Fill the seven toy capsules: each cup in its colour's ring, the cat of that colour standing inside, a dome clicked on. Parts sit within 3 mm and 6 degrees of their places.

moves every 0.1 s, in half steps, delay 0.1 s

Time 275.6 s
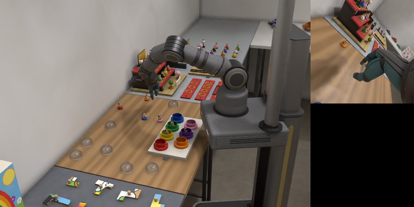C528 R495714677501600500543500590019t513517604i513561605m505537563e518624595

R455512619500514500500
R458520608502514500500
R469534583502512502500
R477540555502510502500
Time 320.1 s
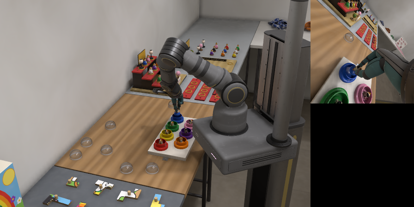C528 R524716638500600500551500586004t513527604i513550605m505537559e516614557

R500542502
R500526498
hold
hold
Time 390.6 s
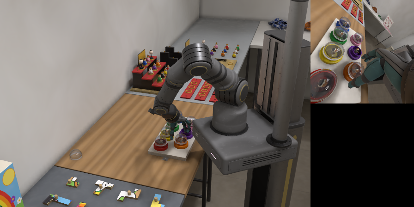C528 R521715584500600500574500568077t513495604i518584606m503584605e532608525

R396478492500454500500
R388488493502454500500
R388496493500454500500
R388498491500454500500
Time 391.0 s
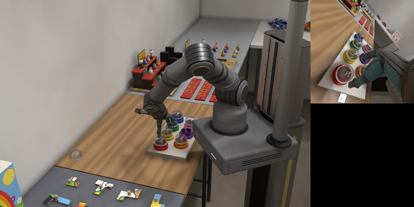C528 R504711583500600500554500584076t513495604i518584606m504584605e534608523

R388500493500454500500
R388500491500454500500
R388500493500454502500
R388500491500452502500
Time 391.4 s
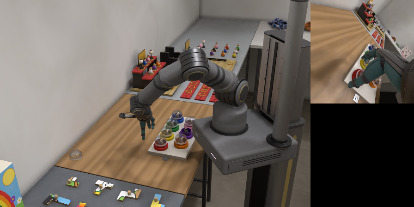C528 R485711581501600500530500596076t513495604i518584606m504584605e530612523

R388500493500452502500
R388500493500454500500
R388500493498454500500
R388500493498454502500
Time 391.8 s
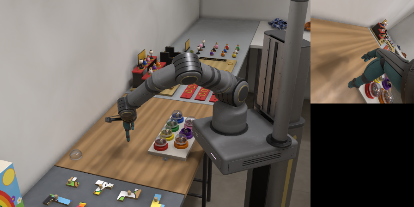C528 R466711580501600500502500600076t513495604i518584606m504584605e525616525

R388500493498454502500
R388498493500454502500
R388498493500454502500
R388500491500454502500
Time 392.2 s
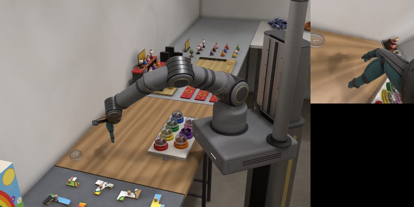C528 R447711578501600500476500597076t513495604i518584606m504584605e518621530

R390500490498454500500
R390502492498454500500
R388504493498452502500
R390514492500452502500
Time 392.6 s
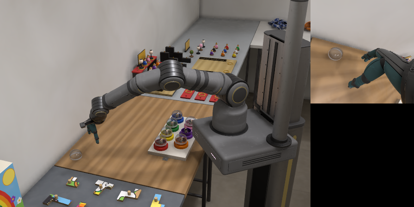C528 R431711577501600500454501589076t513495604i518584606m504584605e512627537

R400528493500454502500
R414542493500458502500
R441552498498464502500
R464552499498472502500
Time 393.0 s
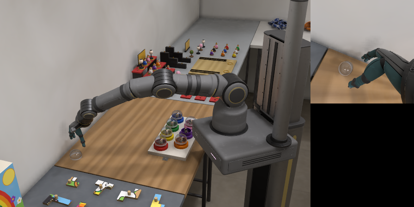C528 R412716575501600501430500571076t513495604i518584606m504584605e506639547

R484538500498482502500
hold
hold
R500500500500500500500
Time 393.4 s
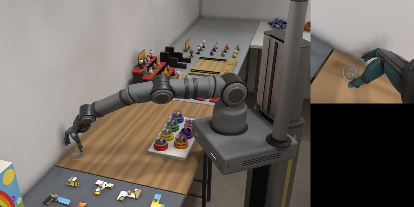C528 R409722575500600500423500564076t513495604i518584606m504584605e504647552

hold
hold
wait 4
R502526500t500504500i500498500m500497500
R502552500t500510500i500493500m500491500
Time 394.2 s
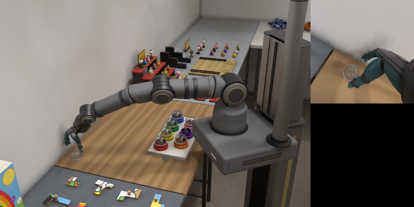C528 R409722575500600500423500564076t513495604i518584606m504584605e504647552

R502564500t500513500i500489499m500488500
R500554500t500513500i500490499m500488500
R500530500t500506500i500490500m500489500
Rt500506500i500494500m500495500
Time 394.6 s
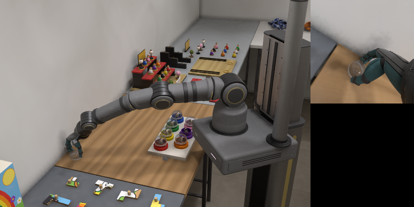C528 R409729575500600500423500564057t513505604i518575605m504574605e504654553

Rt499500500i500495500m500501500
Rt500506500i500498500m500499500
Rt500511500i500495500m500497500
Rt501516498i500492499m500495499
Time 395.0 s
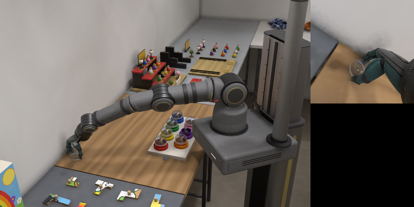C528 R409732575500600500423500564048t513509604i518569605m504569605e504656553

hold
Rt501515498i500491499m500495499
hold
Rt501513498
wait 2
R500480502500504500500
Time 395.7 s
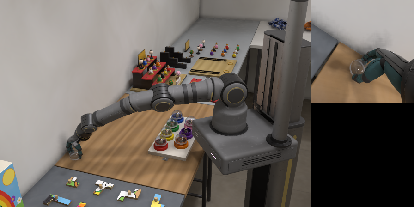C528 R409732575500600500423500564044t513512604i518569605m504568605e504656553

R502456502500510500500
R510424503500520500500
R523406505500530500500
R548402510500538498500
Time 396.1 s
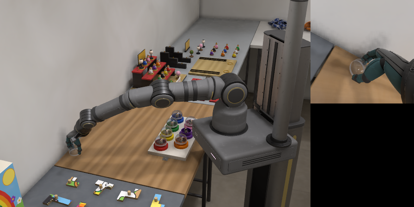C528 R410724575500600500427500569044t513512604i518569605m504568605e504651552

R575410518500542498500
R602434523500544498500
R620460526500546500500
R629482529502546500500
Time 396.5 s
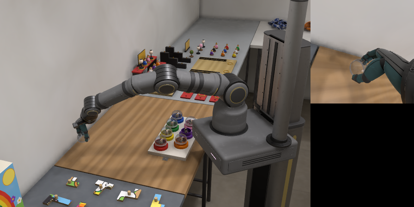C528 R422711578500600499446500584044t513512604i518569605m504568605e508633544

R631494531502548498500
R631498531502546498500
R631500531500548498500
R631500531500546498500
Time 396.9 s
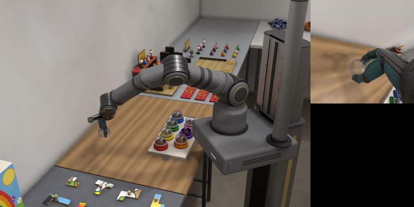C528 R444709583500600500470500595044t513512604i518569605m504568605e515621535

R631500531500546498500
R631500529500546498500
R631500529502546498500
R631500529502546498500
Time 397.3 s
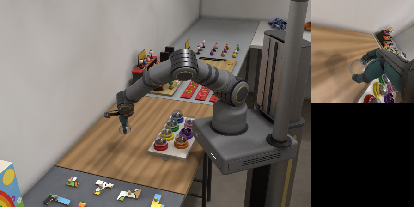C528 R466709588500600499497501600044t513512604i518569605m504568605e522615530

R631500531502546498500
R629498531500546500500e528470500
R629498531500546500500
R629500531500546500500
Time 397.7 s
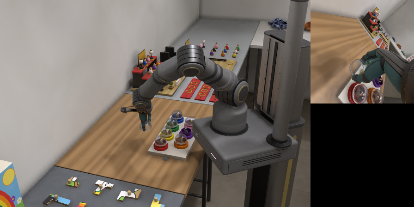C528 R488709593500600500523500597044t513512604i518569605m504568605e528610528

R629500529500546498500
R629502529500546498500
R629504529500546498500
R623512528500544498500
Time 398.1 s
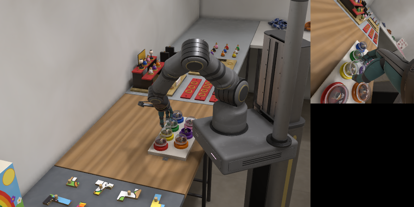C528 R510709598499600500548501588044t513512604i518569605m504568605e531606529

R612520526500542498500
R585534519500536498500
R558542513502528498500
R529534506
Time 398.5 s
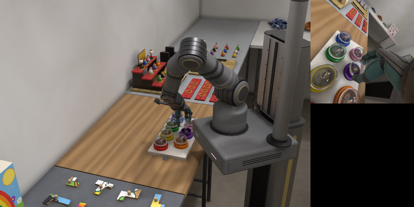C528 R528713602500600499567500574044t513512604i518569605m504568605e529606532

R512518502500508500500
hold
hold
hold
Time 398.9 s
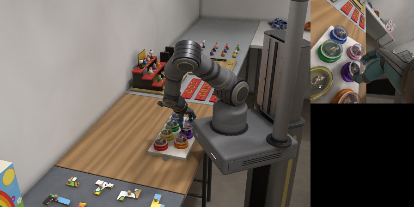C528 R531717603500600500571500570045t513511604i518569605m504568605e525609534

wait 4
R494508497511500489500t502515498i498490499
R489518493519500479500
R489522493519500479500
R496520497
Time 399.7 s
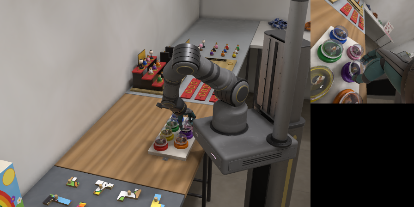C528 R530718602505600504571494570046t514511604i517569605m503568605e524613531

R503512504502500500500
R507508507495500505500
R507504509488500514500
R507506507482500518500
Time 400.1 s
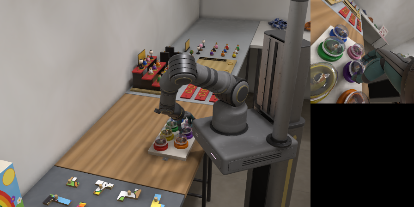C528 R530720602509599508571488570046t514511604i517569605m503568605e521618528

R504508503486500516500
R500508500t500515498i500490499
hold
hold
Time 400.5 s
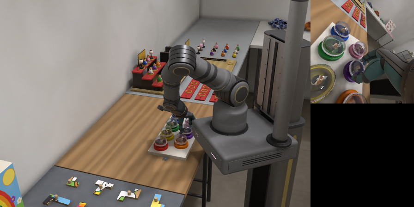C528 R531722603500600500571499570046t514511604i517569605m503568605e521613535

hold
R498510500t500518497i500488499m501494499
R498518500t500526494i500483497m501491498
R498520500t501528494i500481497m501490498
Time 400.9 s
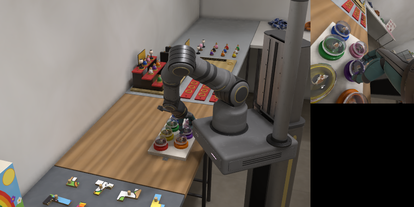C528 R531722603500600500571500570045t513511604i517569605m503568605e521613535

hold
Rm500490498
hold
hold
R498500500
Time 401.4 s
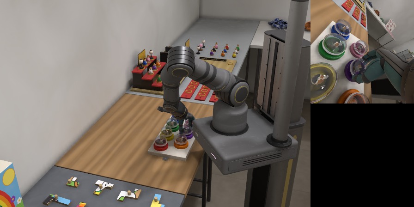C528 R531723603500600501572499570045t513511604i518569605m503568604e520614535

R498492500
R498490500
R498492500
hold
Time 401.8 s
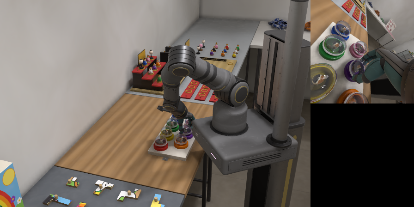C528 R531722603500600500571500570045t513511604i518568605m503567605e521613535

R500496500
hold
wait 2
R498504500t501515498i500491499m500495499
R500508500498500500500t501500500i500499500m500499500
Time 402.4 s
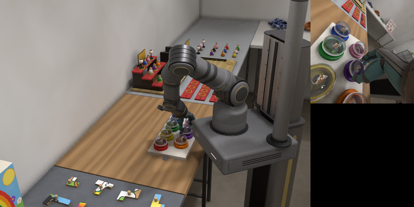C528 R531721603500600500571500570045t512511604i518568605m503567605e521613535

R500508500t500499500i500501500m500501500
R500506500t500499500i500502500m500502500
Rt500499500i500502500m500503500
Rt500498500i500503500m500503500
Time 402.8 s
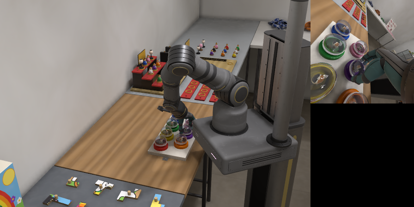C528 R531723603500600500571500570050t513508605i518570605m503569605e521613536

Rt500491499i500508500m500508500
R500498500t500490499i500509500m500509500
R500486500t500493500i500506500
R498470500
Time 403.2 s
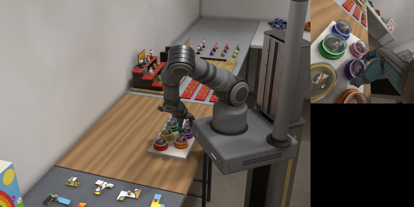C528 R531723603500600500571500570063t513501604i518577605m503576605e521613536

R498448500
R498430502e555450489
R500416500t500501500e569444487
R500412500e575446488
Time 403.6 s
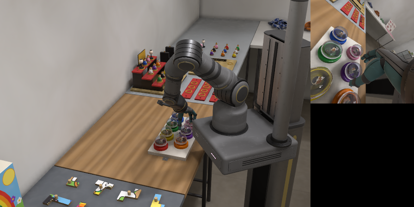C528 R531714603500600499571501570069t513498604i518579605m503579605e526608534

R500422500e569456487
R500440500e555470491
R500464500e533484494
Re516492496
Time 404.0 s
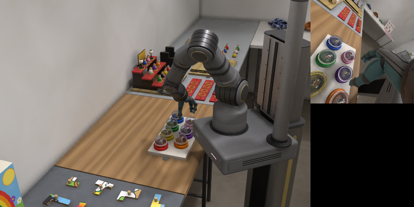C528 R531701603500600499571501570068t513499604i518579605m503579605e538600532

hold
hold
hold
hold
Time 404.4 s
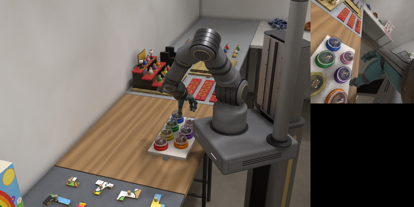C528 R531700603500600500571500570068t513499604i518579605m503579605e540599532

hold
hold
hold
hold
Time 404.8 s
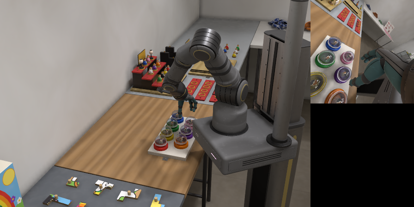C528 R531700603500600500571500570068t513499604i518579605m503579605e540599532

done
